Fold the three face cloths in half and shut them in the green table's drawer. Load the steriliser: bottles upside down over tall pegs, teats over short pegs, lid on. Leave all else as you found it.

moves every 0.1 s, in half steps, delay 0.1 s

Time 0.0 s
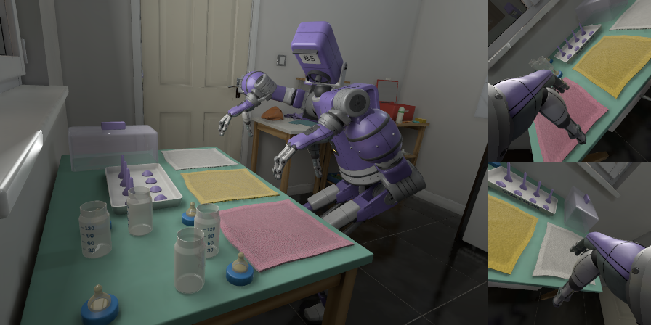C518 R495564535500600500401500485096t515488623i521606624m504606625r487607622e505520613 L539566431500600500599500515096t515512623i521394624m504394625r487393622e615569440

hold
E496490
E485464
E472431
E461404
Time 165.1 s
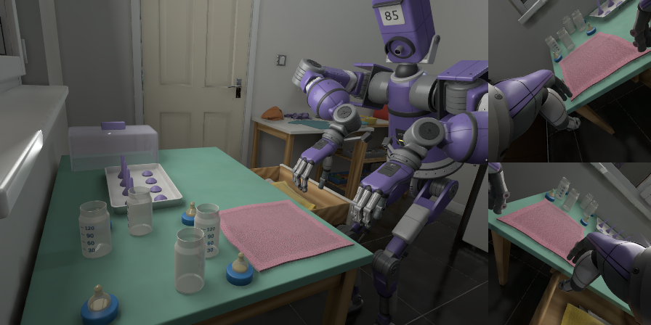C518 R552580444497600498412497453050t515514625i521579626m504579625r487579621e557503524 L576580401498600499588503548050t515486624i521421625m504421625r488420622e674524400

R440516475497500505500 L439514477496500507500e450512503
R449520479497500505500 L448520481496500507500
R460526484 L460526484
R472530489 L473530487
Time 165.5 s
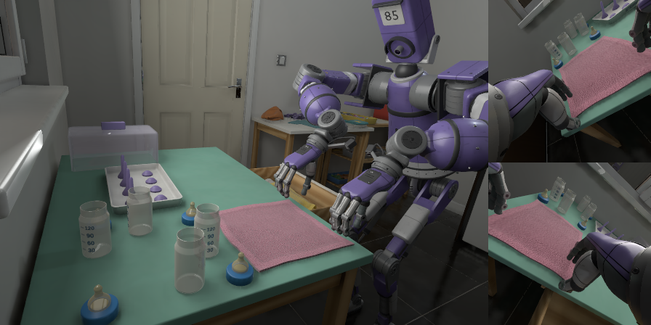C518 R540583439494600497412493453050t515514625i521579626m504579625r487579621e557507522 L563583396493600497588507547050t515486624i521421625m504421625r488420622e663527401

R485528493 L485530493
R497524498 L497524498
R502518501 L500518500
R502512501 L500512500
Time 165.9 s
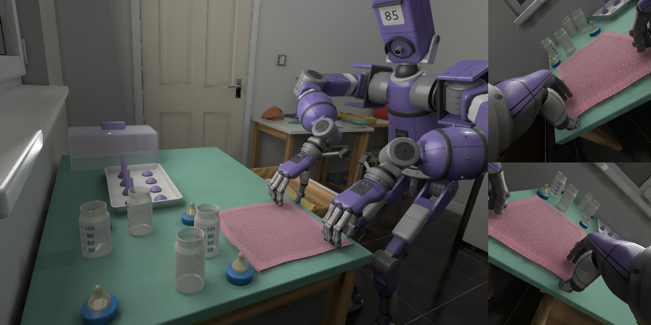C518 R537589438493600496412493453050t515514625i521579626m504579625r487579621e558512521 L560589394493600497588508547050t515486624i521421625m504421625r488420622e660530403

R500508500 L500508500
hold
hold
Rt501504500i500498500m500499500r500495500 Lt501497500i500501500r500505500
Rt501509499i500496499m500498499r500494500 Lt501492500i500504500m500502500r500506500
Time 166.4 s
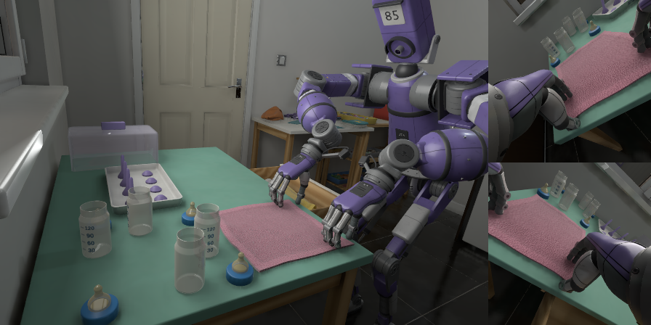C518 R537589437494600496412493453050t515514624i521579626m504579625r487579621e558513520 L560590394493600497588508547050t515486624i521421625m504421625r488420622e659531403

Rt501515498i500493499m500496499 Lt501485498i500507499m500504499
Rt502522496i500490498m500494499 Lt502476496i499512498m500507499
R496506499t502523495i500490498m500494499r500498500 Lt502477495i499511498m500507499r500502500
Rt502517496i500490499m500493499r500496500 Lt502482495i500511498m500508499r500505500
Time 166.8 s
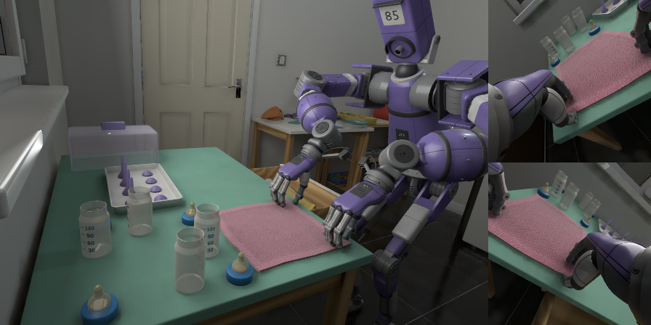C518 R537590438494600496412493453028t516530622i521570624m504574624r487574621e558513520 L560590394493600497588508547026t516469622i521430624m504425624r488426622e659531403

R500500500499500502500t500506499i500494500r500494500 Lt501492498i500508499m500508499r500507500
R502500501t500499501i500497500m500496500r500494500 Lt500500501i500504500m500506500r500506500
R502502501t499497502i500498500m500496501r500495500 L502502501499500502500t499504502r500505500
Rt499496502i500499500m500497501r500496500 Lt499505503i500501501r500504500
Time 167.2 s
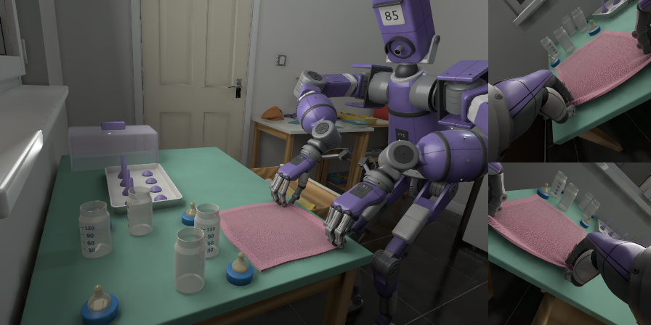C518 R537590437493600496412492453014t516538621i521565624m504569624r487567621e558513520 L560590394492600496588509547010t517459620i521437624m504432624r488433622e659531403

R502502501499500502500t500499501i500497500m500497500 Lt499504502m500502500r500504500
Rr500497500 Lt499504502i500500501
Rt500505499i500495499m500495499 Lt500499500i500502500m500504500r500503500
Lt500499500
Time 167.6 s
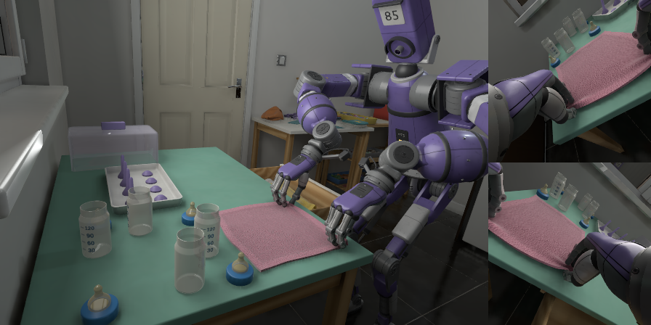C518 R537590437492600495412490453015t516537622i521564624m504568625r487563621e558513521 L560590395492600496588509547015t516465623i520437625m504432625r488437622e660531403

Rt501510497i500492498m500494499r500499500 Lt500494498i500504498m500505499r500502500
Rt501511496i500492498m500494499r500498500 L503502499500500500500t500492498i500506498m500506499
Rt502516493i500488497m500492498 Lt501486495i500510497m500507498
R502502501502500501500t501514494m500493498r500498500 L501502498t502485494i500510497m500507498r500501500
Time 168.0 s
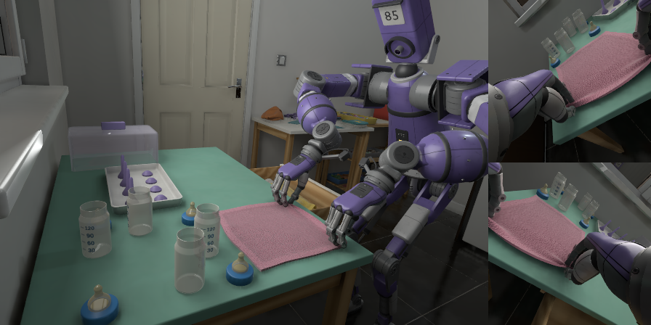C518 R537590438492600495412490453005t516543620i521561624m504564624r487561621e558513521 L560590395491600496588510547006t516459621i521440624m504436625r488439622e660531403

Rt502515493i499487496m500493498r500498500 L500502500500498500500t502483492i500512496m500508497r500502500
R501502498500500500500t502515493i499486495m501494498r500497500 Lt502483492i499513496m500507498
Rt502516492i499485494m501494498 L500502500500500500500t502483492m500507498r500502500
R502504501t502517492r500498500 Lt502482492i499514495m500507498r500502500
R502504501500500500500i499485494m500494498 L501502498500500500500t502481491i500515495m500507498r500502500
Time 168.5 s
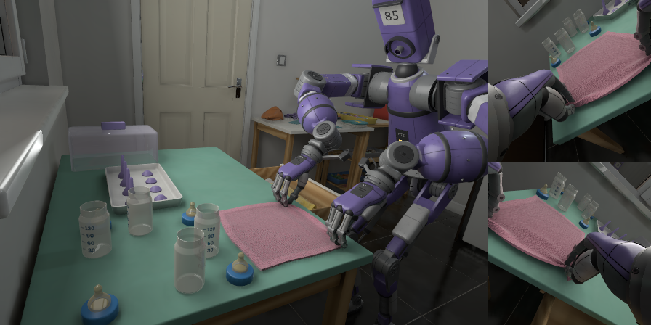C518 R537590438491599495412490453000t516545620i522560624m505559623r487558621e558513520 L560590395491599495588510547001t516457621i520441624m504440624r488442622e660531403

Ri498484494r500499500 Lt503480491m501508498r500502500
R503504499500500500500t502517492r500499500 Lm501508497r500502500
Rm500493498r500499500 L501504498500500500500t502479490i499516494m500508497r500502500
Rt503518492i500483494r500499500 Lm500509497r500502500
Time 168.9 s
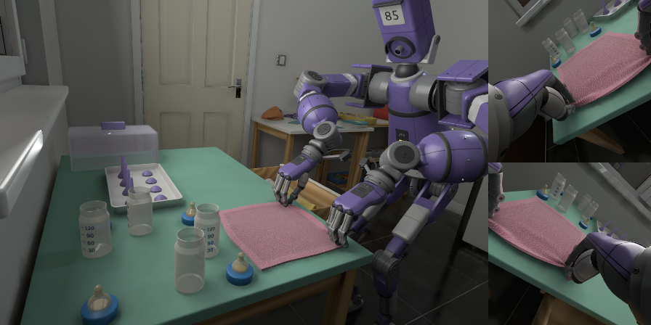C518 R537590437490599495412489453000t515546620i520560625m504559624r487556621e558513520 L560590394491599495588511547001t517457622i521441625m504440625r488445622e660531403

Rr500499500
R500498500501500498500t503518491m501493497r500498500 L500498500t502478489i499517493
R500488500502500497500t502519490i499482493m501492497 L500488500502500497500
R500478500502500497500 L500478500502500497500r500501500
R498468499502500497500i498482493 L499468497502500497500m500508496
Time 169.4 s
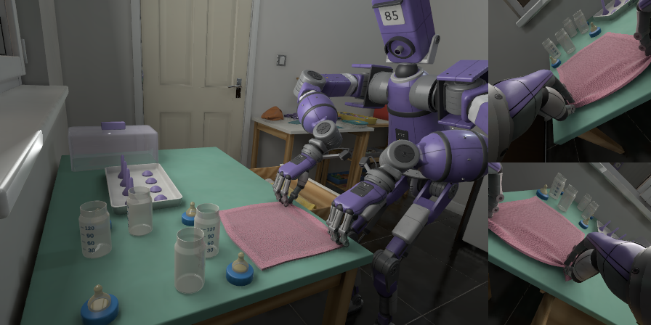C518 R537589438492600495412491453000t517546621i522560625m504558624r487555621e558512521 L560589395492600496588510547000t516457622i520441625m504442625r488446622e660531403

R500464500503500495500r500499500 L498464499503500495500
R500464500t502520490i498482493 L500464500
R500466500502500497500 L502466501501500496500
R500466500502500497500i499481493 L502464501
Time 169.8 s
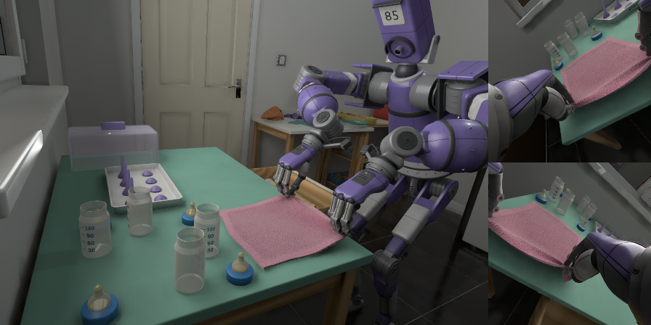C518 R537582438494600497412494453000t516546621i521560625m504557624r487554621e558508521 L560582394494600497588506547000t516457622i520441625m503442625r488447622e660528402

R502466501502500497500m500492497 L500464500502500497500
R502466501r500499500 L500466500502500497500e498480496
R502464501502500497500t502521490 L500466500502500497500
R502466501i497481492 L502466501
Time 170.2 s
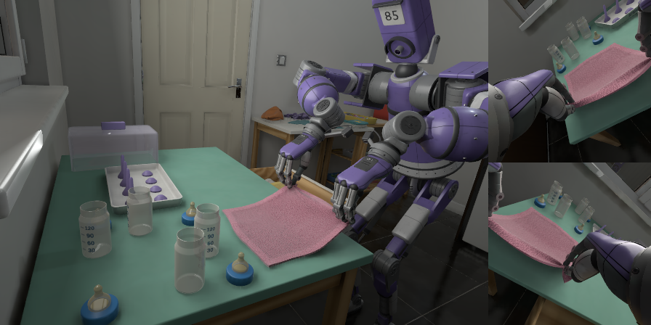C518 R537574438496600498412496453000t517545621i523559626m504556624r487553621e557503523 L560574395497600498588504547000t516457622i520441625m503442625r488447622e659524401

R500466500501500496500m501493497r500499500 L502466501501500498500
R500466500t501522489 L502466501502500497500
R500470500501500498500r500499500 L502470501502500497500
R502476501i496480492 L500476500
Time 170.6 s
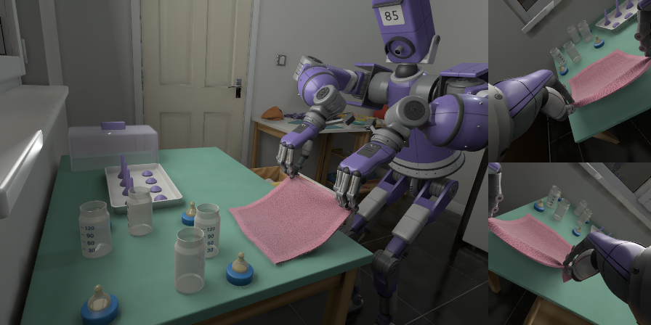C518 R538567438499600499412499453000t518546622i524559626m505555624r487552621e557499524 L561567395499600500588501547000t516457622i520441625m503442625r488447622e659521401

R502486501501500498500 L500484500501500498500
R500494500
Rm500492496r500499500
hold
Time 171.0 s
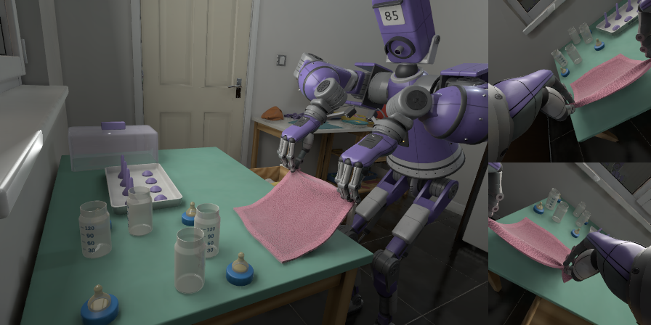C518 R538563438500600500412500453000t517546622i523559626m505555625r487552621e557497524 L561563395500600500588500547000t516457622i520442625m503442625r488447622e658520401

hold
Rt502523488
hold
R502490501 L501490503
R504472505501500498500 L503472507
R506456509i497479491 L506458509501500498500
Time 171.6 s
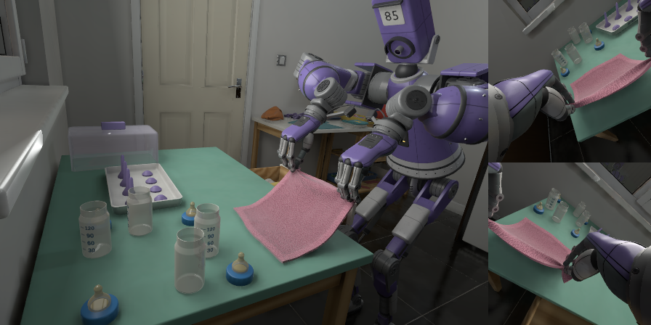C518 R538562438500600500412500453000t517546622i523559626m504555624r487551621e557497524 L561562395500600500588500547000t516457622i520442625m503442625r488447622e658520401

R508450510501500498500 L508452510502500497500
R507450512502500497500 L507450512
R507454514i494481492e503464514 L507452514501500496500
R509458520502500497500e501466517 L509456520
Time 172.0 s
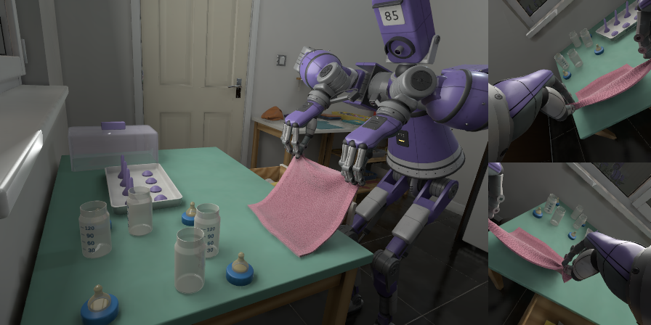C518 R540552440502600501412502453000t519546622i527557626m504554624r487551621e557491527 L563552397501600501588498547000t516457622i520442625m503442625r488447622e658517400

R511460526e496474524 L510460528502500497500t503477489
R513466535502500497500 L513466535e498480499
R515472539 L514472540501500498500
R514476545501500498500 L515476543501500498500i500518493m501508496
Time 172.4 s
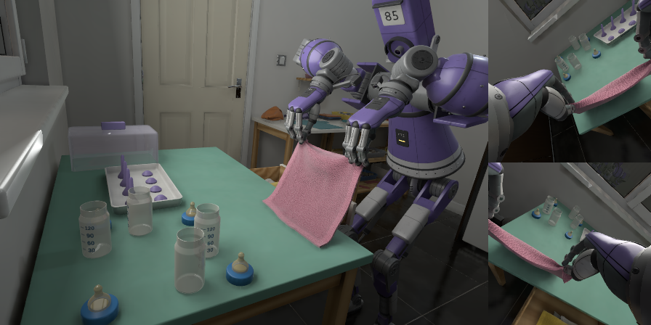C518 R542544446504600502412504453000t519546622i526557626m504554624r487551621e556485532 L565544403504600502588496547000t516457622i520441625m503442625r488447622e657513400

R514482548502500497500 L514482548502500497500
R515484550 L514484552502500497500
R514486552502500497500 L513486554502500497500
R513490554502500497500 L513490554502500497500
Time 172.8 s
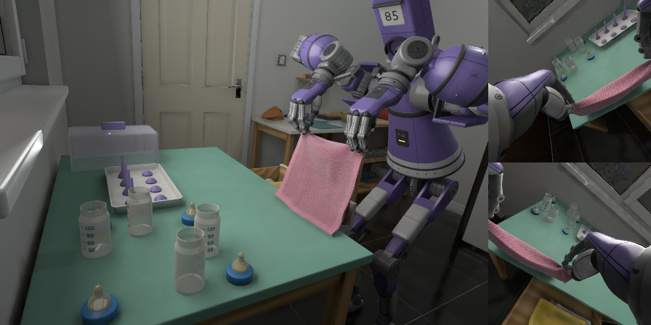C518 R545539456505600503412506453000t519546622i526557626m504554624r487551621e554481542 L568539413505600503588494548000t516457622i520441625m504442625r488447622e657511400

R511494553503500495500 L511494553503500495500
R510498554503500495500 L511496553502502494500
R509498556503500495500 L509498556502502494500
R510500554503500495500 L509500556503500495500
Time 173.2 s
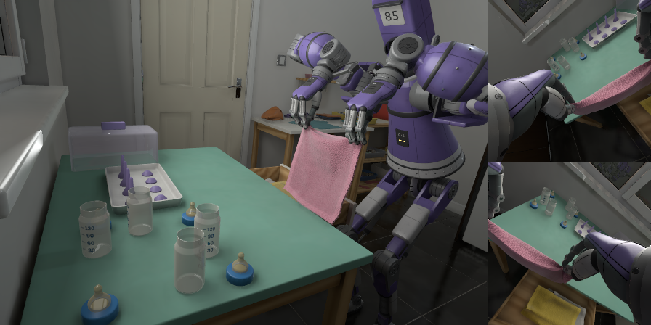C518 R548538468508600504412509453000t519546622i526557626m504554624r487551621e553480553 L571538425508600504588491547000t516457622i520441625m504442625r488447622e653510401

R509500556503500495500 L509502556
R509502556503500495500e501496550 L509502556502500497500e474490507
R509502556503500495500 L509500556503500495500
R509502556503500495500 L509502556503500495500
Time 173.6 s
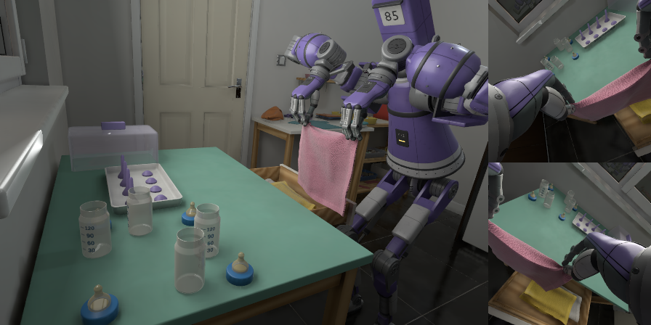C518 R550538480511599505413512453000t519546622i526557626m504554624r487551621e552479564 L573538438510599505587488547000t516457622i520442625m504442625r488447622e648509402

R507502555503500495500 L509502556503500495500
R508502553503500495500 L510502554503500495500
R510504554503500495500 L510504554503500495500
R510506554504500493500 L508506553503500492500e463490517
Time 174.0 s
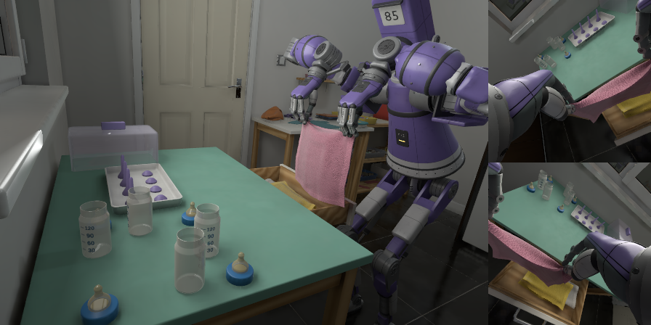C518 R553538493515599507413516453000t519546622i526557626m504554624r487551621e553481575 L576538450514599508587484547000t516457622i520442625m504442625r488447622e640508405

R508508553505500492500 L508508553504500491500e469476515
R508510553505500492500 L509510551505500492500e469480518
R509512551505500492500 L511512553505500492500e469484518
R510516547505500492500 L509516549504500491500e470484516
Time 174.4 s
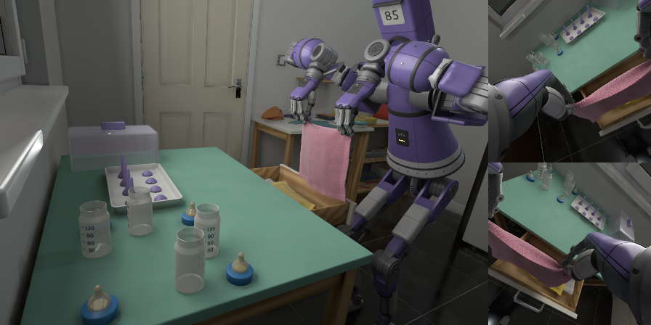C518 R555540505520597510414522454000t519546622i526557626m504554624r487551621e555483587 L578540462519598511586478546000t516457622i520442625m504442625r488447622e633505408

R509520542505500492500e509514534 L509520542505500492500e474486514
R509526534505500492500 L509526534505500492500e480502513
R507530526504500493500 L507532526504500493500e483510511
R506538520503500495500 L506538520503500495500
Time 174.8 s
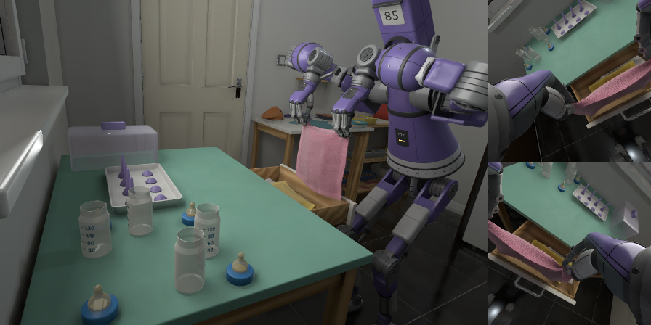C518 R557544514525596514416529455000t519546622i526557626m504554624r487551621e557487594 L580544471525596514584471546000t516457622i520442625m504442625r488447622e627502412

R504536512502500497500 L505534515502500497500
R505528508 L505528508
R502512504
L500504500
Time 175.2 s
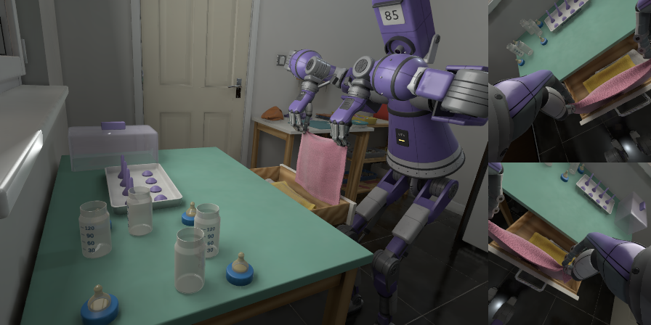C518 R558551517528595515417532455000t519546622i526557626m504554624r487551621e556490596 L581551475529595515583468545000t516457622i520442625m504442625r488447622e625506413

L500500500
hold
hold
hold
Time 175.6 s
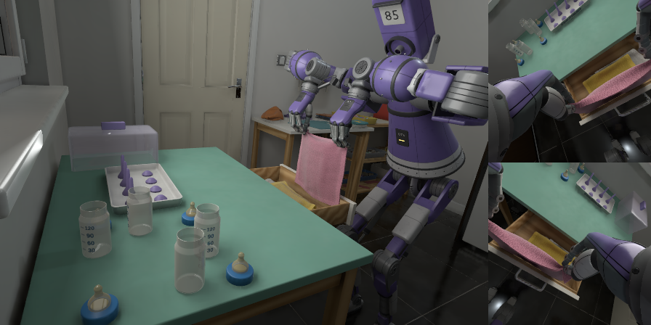C518 R558552518528595515417532455000t519546622i526557626m504554624r487551621e556491597 L581552475528595515583468545000t516457622i520442625m504442625r488447622e625507413

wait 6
R498510499 L498510499
R494520498 L494522498
R492528497 L492528497
R491530496498500503500 L491528496498500503500
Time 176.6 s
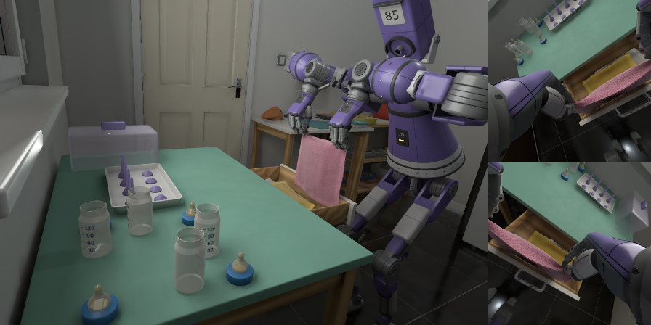C518 R558554517528595516417532455000t519546622i526557626m504554624r487551621e556492596 L581554475529595515583468545000t516457622i520442625m504442625r488447622e625508413

R485526493496500507500 L487526494497500508500
R482522491495500508500 L482522491496500509500
R477516488493500510500 L477516488495500508500
R475514486493500510500 L475514486493500510500
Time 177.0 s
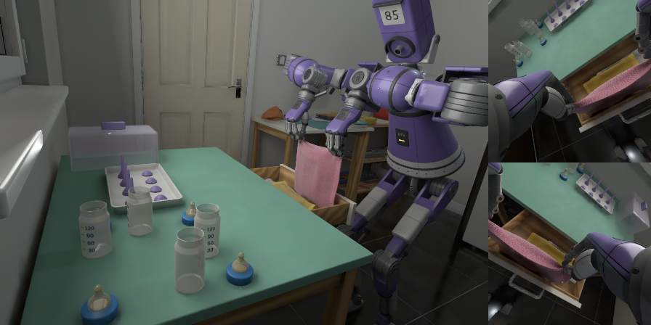C518 R555560516524596513415528455000t519546622i526557626m504554624r487551621e555495596 L578560473524596513585472546000t516457622i520442625m504442625r488447622e626511413

R475514486496500509500 L475514486495500511500
R475514486496500509500e495504490 L475514486496500509500
R475516486495500508500e497502491 L475516486495500508500
R477520488495500508500 L477520488495500508500
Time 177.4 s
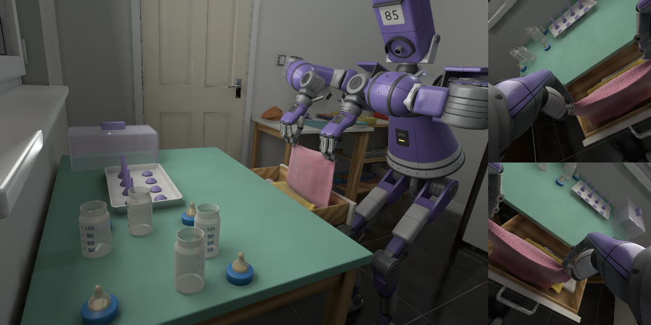C518 R549563513518598510414520454000t518547622i526557626m504554624r487551621e554496594 L572563470517598510586480547000t516457622i520442625m504442625r488447622e626513413

R479520489495500508500 L477520488497500508500
R477520488496500507500 L477520488497500508500e499504502
R476520489496500507500 L479520489496500507500
R477520488496500507500 L479520489495500508500
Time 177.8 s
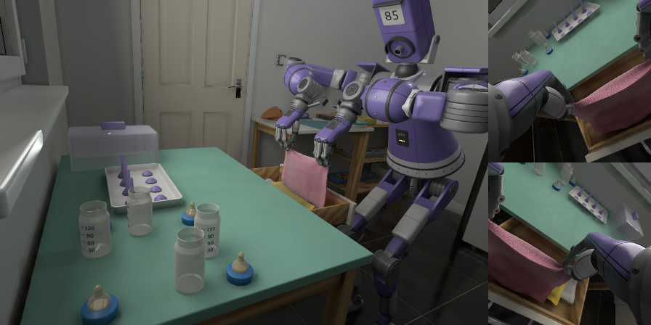C518 R544567510512599506413514453000t518547622i526557626m504554624r487551621e553498592 L567567467512599506587486547000t516457622i520442625m504442625r488447622e626515413

R479522489497500508500 L479522489497500508500
R480524490497500508500 L479524489498500506500
R480524490496500507500 L479524489497500505500
R480526490497500505500 L480526490497500505500
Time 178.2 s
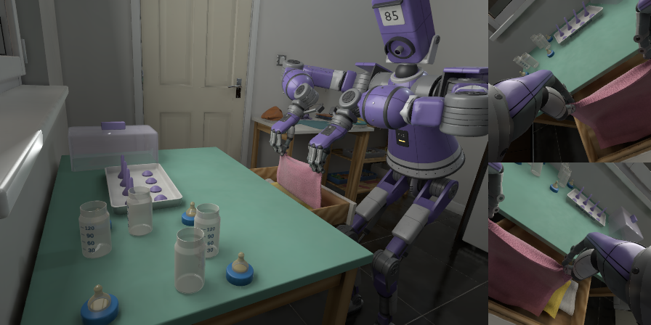C518 R539572507507600504412508453000t518547622i526557626m504554624r487551621e552501590 L562572464507600504588492547000t516457622i520441625m504442625r488447622e625517413

R480526490498500503500 L480526490498500506500
R480526490497500505500 L482526488497500505500
R480526490497500505500 L480526490497500505500
R480524490497500505500 L480524490497500505500
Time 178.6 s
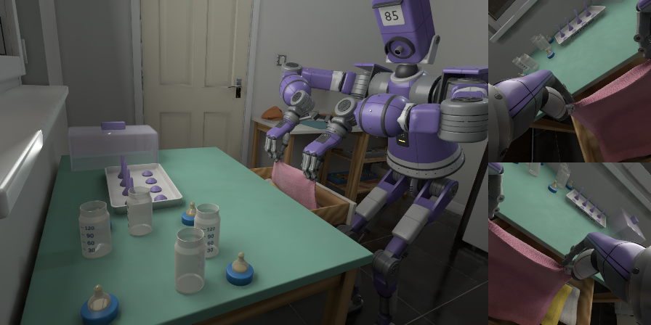C518 R534578505503600502412504453000t518547622i526557626m504554624r487551621e550505588 L557578462504600502588496547000t516457622i520441625m504442625r488447622e625521414

R484520492 L484520492498500506500
R490514493498500503500 L490514493
R495508497 L495508497499500502500
hold
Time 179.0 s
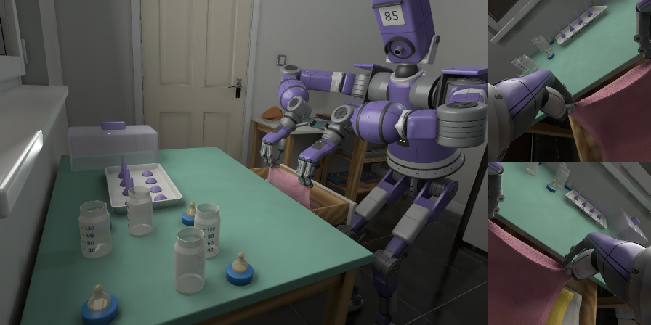C518 R531582503500600500412501453000t518547622i526557626m504554624r487551621e550507586 L554582460500600500588500547000t516456622i520441625m504442625r488447622e625524415

hold
hold
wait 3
R503508502 L502508504
R506518506e500502500 L506518506e498504503
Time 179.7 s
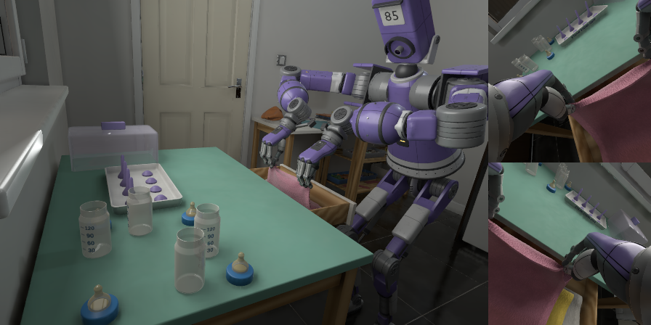C518 R530583503500600500412500453000t518547622i526557626m504554624r487551621e550508586 L553583460500600500588500547000t516456622i520441625m504442625r488447622e625524415

R512522510501500498500 L512522510501500498500
R517518511502500497500 L517518514502500497500
R523516512503500495500 L523516515503500495500
R526514515503500495500 L526514515503500495500
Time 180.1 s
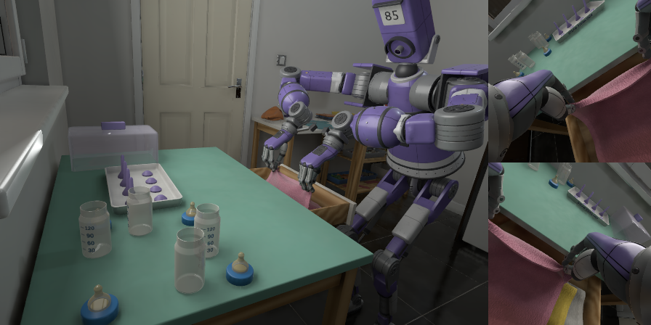C518 R534587505502600501412502452000t518547622i526557626m504554624r487551621e550509586 L557587463502600501588498547000t516457622i520441625m504442625r488447622e625525415

R526512515503500495500 L527516513504500493500
R525512514503500492500 L525518514503500492500
R525514514503500492500 L521520511502500494500
R525514514504500493500 L521522511504500493500
